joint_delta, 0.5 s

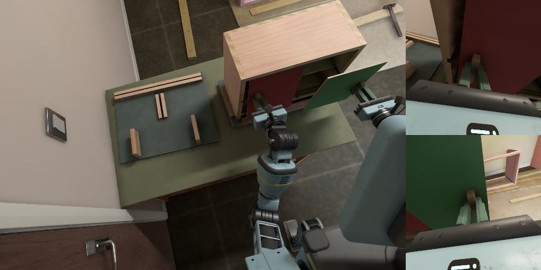R joints 45 57 -40 130 -10 -58 71, 549 -283 218, 98 1 -20, 1 -100 -1, 13. L joints 44 -10 -24 107 -27 -69 21, 615 76 211, 93 2 -37, 2 -100 -1, 13. Torso joints 454. Base. Camera 253 311 1024, 34 0 -94, -26 -96 -9

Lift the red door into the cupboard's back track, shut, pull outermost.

R499500501501498500502487 L505506508504515508496487 B500500500
